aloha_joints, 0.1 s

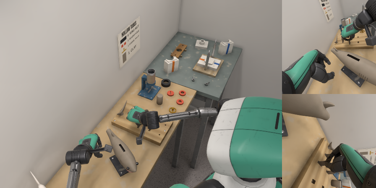R joints 70 19 -79 90 17 -78 36, 591 -17 73, 30 -41 -86, 89 46 9, 0, tips 15 40 124, 16 55 125, 6 44 70, -10 40 62, -21 40 56. L joints 66 76 -66 111 90 -40 8, 508 227 135, 4 -28 -96, -89 43 -16, 16, tips 15 -25 124, 16 -69 126, 6 -43 74, -10 -40 66, -22 -39 59. Torso joints 275. Base. Camera -103 437 1056, 60 -41 -69, -57 -82 -1
[1.150, 1.329, -1.155, 1.942, 1.569, -0.702, 0.137, 0.17, 0.015, -0.025, 0.124, 0.016, -0.069, 0.126, 0.006, -0.043, 0.074, -0.010, -0.040, 0.066, -0.022, -0.039, 0.059, 1.218, 0.337, -1.371, 1.574, 0.296, -1.358, 0.630, 0.00, 0.015, 0.040, 0.124, 0.016, 0.055, 0.125, 0.006, 0.044, 0.070, -0.010, 0.040, 0.062, -0.021, 0.040, 0.056, 0.275, 0.000, 0.000, 0.000]

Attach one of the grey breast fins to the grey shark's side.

[1.150, 1.329, -1.155, 1.943, 1.568, -0.702, 0.137, 0.16, 0.015, -0.026, 0.124, 0.015, -0.069, 0.126, 0.007, -0.043, 0.074, -0.010, -0.040, 0.065, -0.022, -0.039, 0.059, 1.237, 0.342, -1.346, 1.601, 0.327, -1.390, 0.610, 0.00, 0.016, 0.053, 0.120, 0.018, 0.042, 0.120, 0.006, 0.044, 0.067, -0.010, 0.040, 0.059, -0.021, 0.040, 0.054, 0.275, 0.000, 0.000, 0.000]
